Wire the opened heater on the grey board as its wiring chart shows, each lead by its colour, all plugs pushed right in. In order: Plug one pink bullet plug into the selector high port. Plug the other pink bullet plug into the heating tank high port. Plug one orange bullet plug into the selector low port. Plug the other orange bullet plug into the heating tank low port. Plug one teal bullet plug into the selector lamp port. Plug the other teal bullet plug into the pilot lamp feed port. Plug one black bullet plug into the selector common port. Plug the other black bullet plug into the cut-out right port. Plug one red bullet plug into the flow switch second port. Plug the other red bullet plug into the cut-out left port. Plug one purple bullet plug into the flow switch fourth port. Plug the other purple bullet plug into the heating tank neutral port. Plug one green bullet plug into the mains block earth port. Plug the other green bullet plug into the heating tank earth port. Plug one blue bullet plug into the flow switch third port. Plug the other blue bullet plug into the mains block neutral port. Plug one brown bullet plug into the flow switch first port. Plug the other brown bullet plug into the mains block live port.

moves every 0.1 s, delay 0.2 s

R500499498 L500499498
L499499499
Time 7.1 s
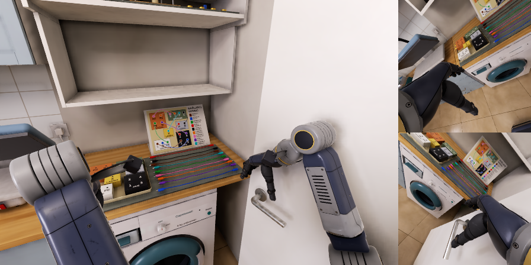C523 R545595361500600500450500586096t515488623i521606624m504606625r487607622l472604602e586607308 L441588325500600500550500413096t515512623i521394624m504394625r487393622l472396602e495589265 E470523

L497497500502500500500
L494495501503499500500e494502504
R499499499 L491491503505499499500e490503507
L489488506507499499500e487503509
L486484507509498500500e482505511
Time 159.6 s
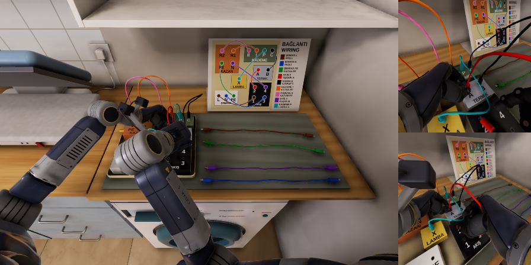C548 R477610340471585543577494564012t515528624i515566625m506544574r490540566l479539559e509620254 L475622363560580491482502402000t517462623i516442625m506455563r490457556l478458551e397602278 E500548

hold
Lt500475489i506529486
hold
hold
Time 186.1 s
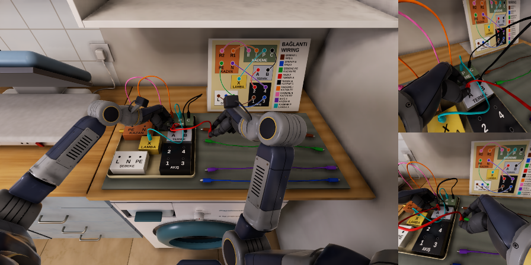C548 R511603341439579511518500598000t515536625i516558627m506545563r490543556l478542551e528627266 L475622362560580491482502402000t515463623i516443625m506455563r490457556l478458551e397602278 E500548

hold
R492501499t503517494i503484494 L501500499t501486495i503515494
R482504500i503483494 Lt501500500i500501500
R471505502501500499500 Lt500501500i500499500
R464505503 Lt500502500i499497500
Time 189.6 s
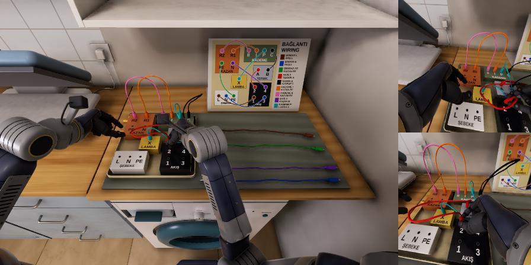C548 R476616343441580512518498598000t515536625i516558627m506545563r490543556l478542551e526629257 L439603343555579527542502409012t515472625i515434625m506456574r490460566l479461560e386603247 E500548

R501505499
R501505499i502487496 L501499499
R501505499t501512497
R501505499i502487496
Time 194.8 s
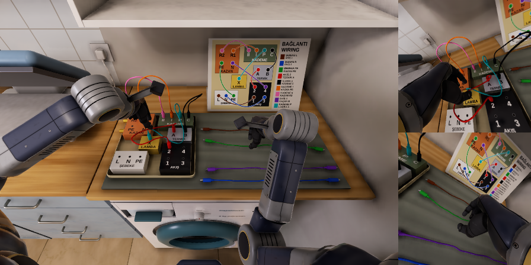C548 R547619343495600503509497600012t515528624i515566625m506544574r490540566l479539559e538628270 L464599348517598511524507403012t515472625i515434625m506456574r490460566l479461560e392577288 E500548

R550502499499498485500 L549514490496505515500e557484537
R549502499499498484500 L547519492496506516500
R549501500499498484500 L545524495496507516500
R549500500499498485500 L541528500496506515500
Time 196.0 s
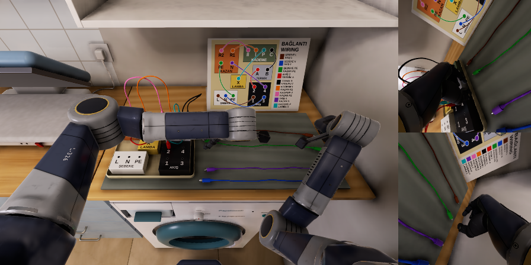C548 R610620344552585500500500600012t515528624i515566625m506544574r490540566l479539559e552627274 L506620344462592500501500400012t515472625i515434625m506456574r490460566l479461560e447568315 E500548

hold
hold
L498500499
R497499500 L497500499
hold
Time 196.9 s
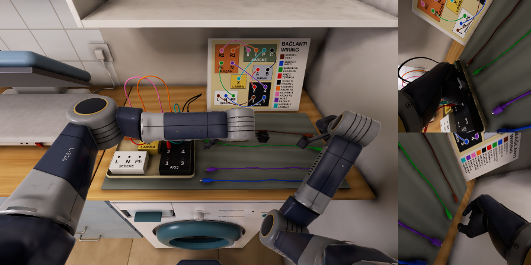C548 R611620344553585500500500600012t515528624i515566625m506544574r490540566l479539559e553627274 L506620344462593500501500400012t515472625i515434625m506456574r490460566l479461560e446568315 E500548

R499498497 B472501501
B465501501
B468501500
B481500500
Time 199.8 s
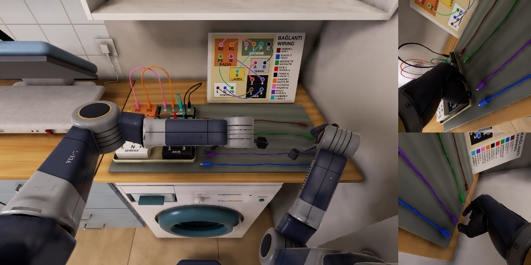C548 R611628343563578500501500600012t515528624i515566625m506544574r490540566l479539559e551632265 L506625343462593500501500400012t515472625i515434625m506456574r490460566l479461560e447571315 E500548

R498514499500500487500
R498508500501500493500
R499502499501500498500
hold
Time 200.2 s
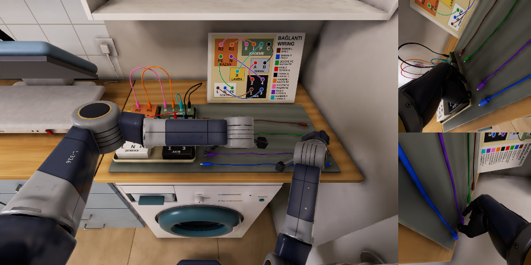C548 R610634343579562499501500600012t514528624i515566625m506544574r490540566l479539559e550635252 L506625343462593500501500400012t515472625i515434625m506456574r490460566l479461560e447571315 E500548

hold
Rt501505500i500496500
hold
Ri500495500
Rt501505500i501494500
Ri501493500
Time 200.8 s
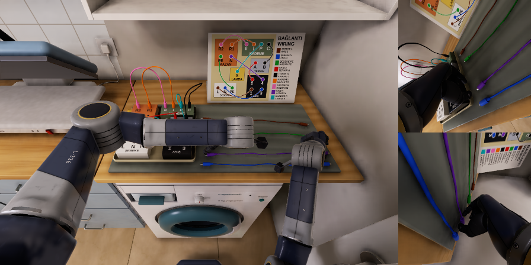C548 R610634343579561500501499600009t514530624i515565626m506544574r490540566l479539559e550635251 L506625343462593500501500400012t515472625i515434625m506456574r490460566l479461560e447571315 E500548

Rt501504500i501492499
Rt501505500i502491499
Ri501490499
Rt501500500
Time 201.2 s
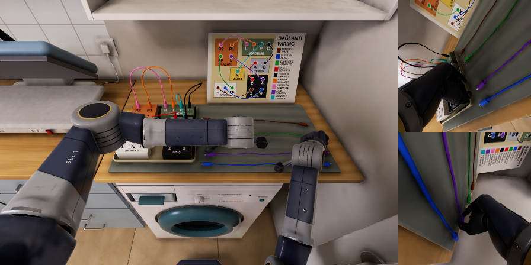C548 R610634343579561500501499600005t514534625i515563627m506544574r490540566l479539559e550635251 L506625343462593500501500400012t515472625i515434625m506456574r490460566l479461560e447571315 E500548

Rt501506498i502490497
Rt502516494i503481492m500500497r500501498l500500498
Rt503525489i505473487r500500497l501500497
R500498497t503526489i505472487m500500497 L504497499
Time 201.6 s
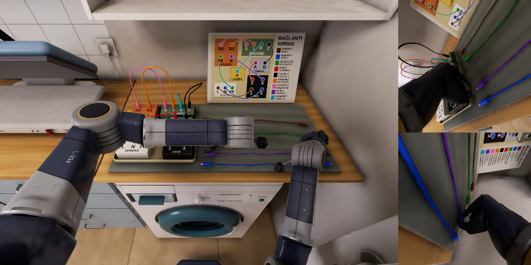C548 R610634343579561501501499600002t515535625i515559627m506544574r490540566l479539559e550635251 L506625343462593500501500400012t515472625i515434625m506456574r490460566l479461560e447571315 E500548

R500493497499500502500m500500497r500500497l501501497 L511493499
R500490498499500504500t502521492i504475489m500500497r500500497 L514492499
R499492499500500506500t502514495i502482493m500500497l500500498 L513495498
R499494499500500510500t502511497i501486495m500500497r500500497l500500498 L509500499
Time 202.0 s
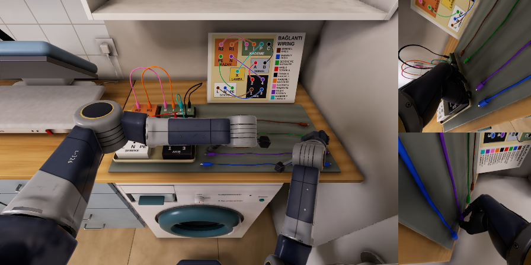C548 R610634343579562500501499600000t515537624i517559626m506544571r490540563l479539557e550635252 L507624343462593500501500400012t515472625i515434625m506456574r490460566l479461560e449571315 E500548

R498494499500500514500m500500497l500500498 L505506499
R497492500500500516500t503512496m500500497r500501497l500501498 L502508499
R497492500500500516500m500500497l500501498
R497491500500500517500
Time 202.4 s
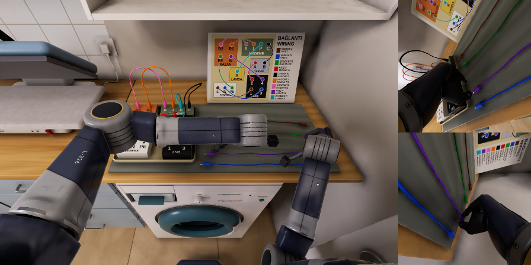C548 R609631343568573500501500600000t514536625i516558626m507544567r490540559l479540553e550634258 L513624343462593500501500400012t515472625i515434625m506456574r490460566l479461560e453571314 E500548

R497491499500500517500t502513496m500501498r500501499l500501499
R497491499500500517500
R498491499500500516500
R499491499500500516500r499501499
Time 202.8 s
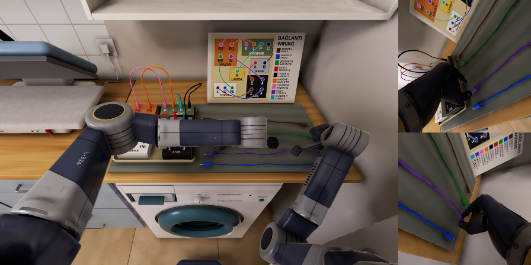C548 R608628343547588500500500600000t515536624i516558626m507544564r490541557l478541552e552630269 L513625343462593500501500400012t515472625i515434625m506456574r490460566l479461560e454572314 E500548

R499492499500500517500
R499493499501500516500
R499495498501500513500
R499496498500500509500
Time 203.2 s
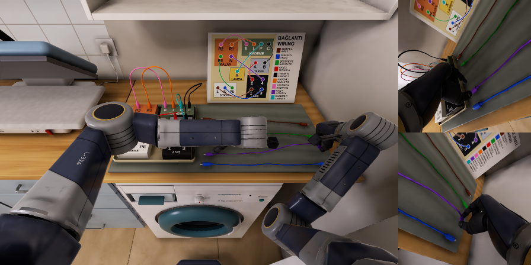C548 R606625343523597500500500600001t515536625i516558626m507545563r490542556l478541551e555625279 L513625343462593500501500400012t515472625i515434625m506456574r490460566l479461560e454572314 E500548

hold
R499499499500500501500
hold
hold
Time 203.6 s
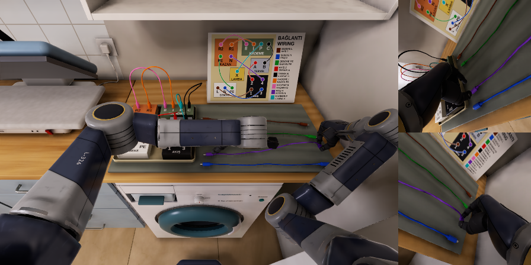C548 R606624343509600501500499600001t515536625i516558626m507545563r490542556l478541551e557622283 L513625343462593500501500400012t515472625i515434625m506456574r490460566l479461560e454572314 E500548

L500502499500499504500e510495500
L500506498500498510500e520497498
R500499499 L501508498500497513500e525500496
L501510498499497514500
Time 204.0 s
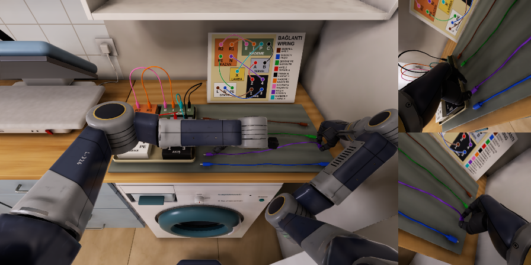C548 R606624343509600501500499600001t515536625i516558626m507545563r490542556l478541551e558622283 L513625343460592499501500400012t515472625i515434625m506456574r490460566l479461560e456571314 E500548

L500509498499497515500
L499510498500498515500
L500511498500499515500
L500512499499499514500
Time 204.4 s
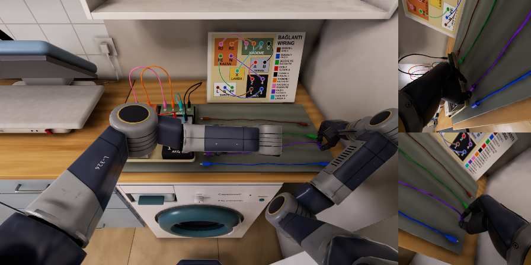C548 R606623343509600501500499600001t515536625i516558626m507545563r490542556l478541551e557622283 L513628342444583496505499400012t515472625i515434625m506456574r490460566l479461560e467571312 E500548

L501511499499500513500
L500509499500500510500
L499504499500500505500
hold
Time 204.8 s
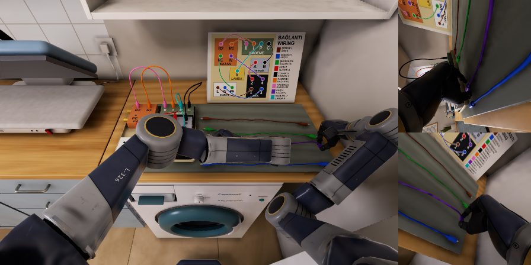C548 R606623343509600501500499600001t515536625i516558626m507545563r490542556l478541551e557622283 L513634342425566494508500400012t515472625i515434625m506456574r490460566l479461560e479575306 E500548

L498502499
L498502499500500500500
Lt502500500
hold
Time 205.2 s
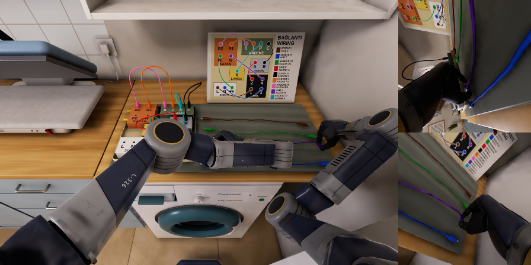C548 R605623343509600501500499600001t515536625i516558626m507545563r490542556l478541551e557622283 L513634342422562494508500400011t514472625i515434625m506456574r490460566l479461560e482576305 E500548

Lt502495500i501504500
Lt501494500
Li500505500
Lt501493500i501506500
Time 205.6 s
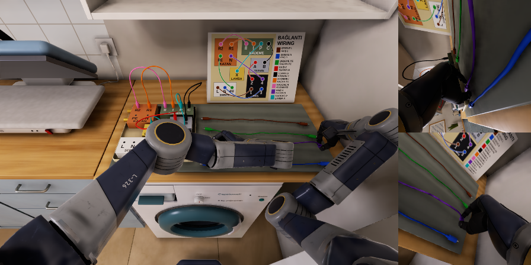C548 R606623343509600501500499600001t515536625i516558626m507545563r490542556l478541551e557622283 L513634342421561494508501400011t514472625i515435625m506456574r490460566l479461560e482576305 E500548

Lt501494500i501507500
Lt501494499i501508499
Lt501493499i501509499
Lt501496500i502510499
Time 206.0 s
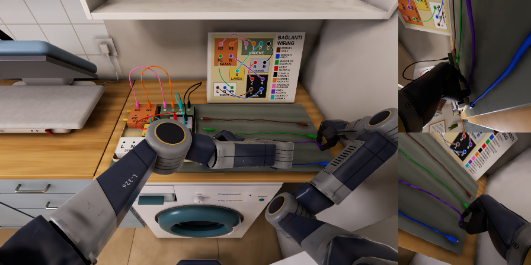C548 R606623343509600501500499600001t515536625i516558626m507545563r490542556l478541551e557622283 L513634343421561495508501400003t514465625i515437627m506456574r490460566l479461560e482576305 E500548

Lt501496498i502510497
Lt502486495i503519493m500500498r500500498l500499498
Lt503477490i505527488m500500497r500500497l501500497
Lt503475489i506529487
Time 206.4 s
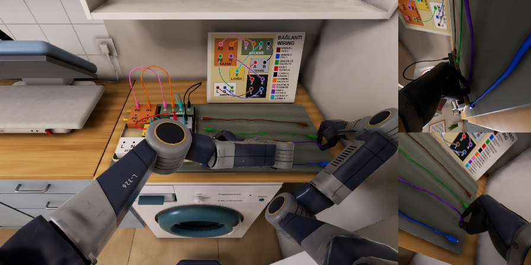C548 R605623343509600501500499600001t515536625i516558626m507545563r490542556l478541551e557622283 L513634343421561495508501400000t515463625i515438627m506456574r490460566l479461560e482576305 E500548

R498499499 L498502498499500499500i506530487m500500497r500500497l501499497
R492498500500500502500 L498498505499500496500m500500497r500500497l501500497
R485496502500500503500 L498492513500500492500m500500497
R480492506500499505500e492494506 L496487520501500487500t503479491i505525489m500500497r500500497l500500498
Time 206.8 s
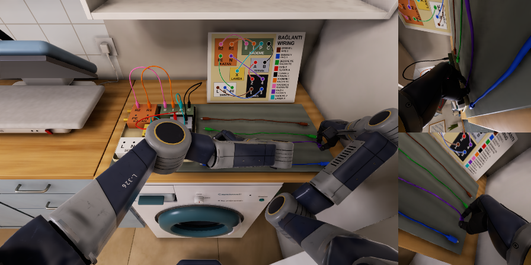C548 R605623343508600501500499600001t515536625i516558626m507545563r490542556l478541551e557622283 L513634343422562495508501400000t515461624i515440626m507456571r490460562l479460556e482576305 E500548

R476490509500499506500 L493484521501500483500t502486495i503518494m500500497l500500498
R473488512499499507500 L491481518501500481500t501489496i502515495m500500497r500499497l500500498
R471486514499499509500 L490478515502500481500m500500497l500499498e463485514
R471484516500499510500 L490476511502500482500m500500497
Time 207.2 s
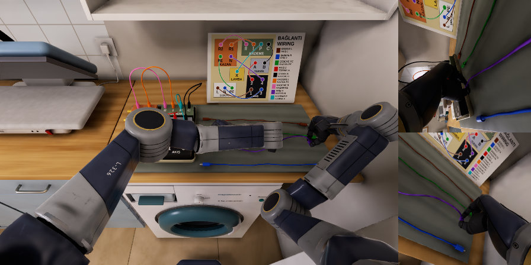C548 R597621346502600501499499600001t515536625i516558626m507545563r490542556l478541551e554621285 L512630351434575495508500400000t515462624i515440626m507456567r490460559l479460554e473572310 E500548

R472483517500499510500 L489473508501500482500t502487496r499499499
R472481517500499510500 L488470506501500482500
R472481517500499510500 L487468504502500482500t502486495m500499499r499499499l500499499
R472481517500499510500 L487467502502500482500t501487496i502514495r500499499e462491500
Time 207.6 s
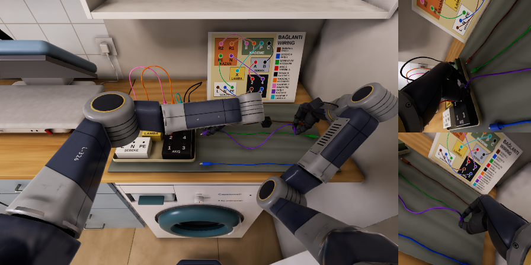C548 R584614353487599499498500600001t515536625i516558626m507545563r490542556l478541551e552615292 L509620356457590497507500400000t515463624i515440626m507456564r490459557l479459552e456566315 E500548

R472481516500499510500 L487465500501500482500t502486495i503515494
R472481515500499510500 L487464500501500482500t501487496i502514495r500499499
R472481514500499510500 L486464500501500482500t502485495i503515495
R472480513500499511500 L485463501501500482500t501487496i502514496e467498492
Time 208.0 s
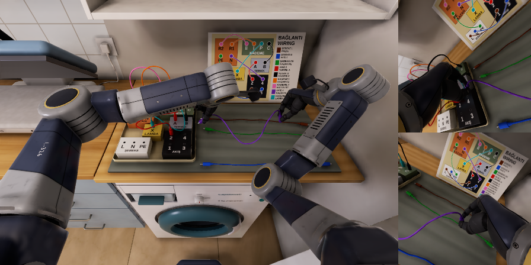C548 R571606361472596499496500600001t515536625i516558626m507545563r490542556l478541551e548608298 L505605358484599499507501400000t515463624i516441626m507455563r490458556l478458551e438562315 E500548

R472479512500499511500 L484463501501500482500
R472479511500499511500 L484463502501500482500
R473478509500499511500 L484465504501500482500
R473476508500499510500 L484466507501500482500
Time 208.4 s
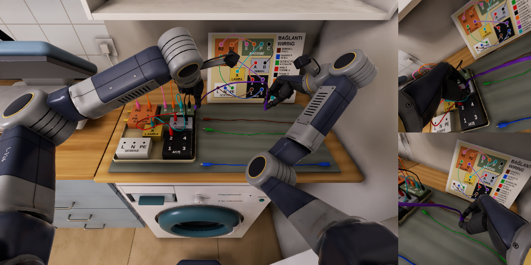C548 R557596368455589497494500600001t515536625i516558626m507545563r490542556l478541551e544602302 L499587359516599502507500400000t515463625i516441626m507455563r490457556l478458551e423562311 E500548

R474475506500499509500e487482507 L483467509502500482500e480507490
R477476504500499508500 L483469512502499482500e482507490
R480478503500500506500 L484471513501500482500
R485482502500500503500 L488476512501500484500
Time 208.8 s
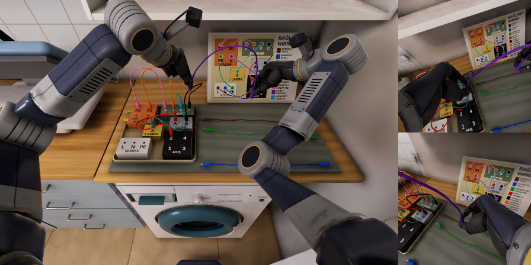C548 R546587372443582496493500600001t515536625i516558626m507545563r490542556l478541551e539595305 L493574362539592503508500400000t515463625i515441626m507455563r490457556l478458551e412566306 E500548

R489486500 L492482511501500487500
R495492499 L496491506501500493500
R499497499
hold
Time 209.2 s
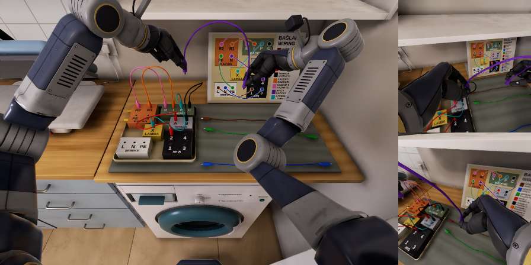C548 R538578373439579495492500600001t515536625i516558626m507545563r490542556l478541551e536590307 L488562369561579505508500400000t515463625i515441626m507455563r490457556l478458551e408570303 E500548

hold
hold
hold
R501500498 L501500498
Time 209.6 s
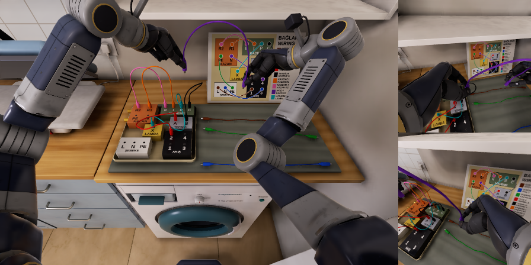C548 R538578373439579496492499600001t515536625i516558626m507545563r490542556l478541551e535590307 L488562369562579505508500400000t515463625i515441626m507455563r490457556l478458551e408570303 E500548

R502500498 L502500498
Lt502486495
hold
hold
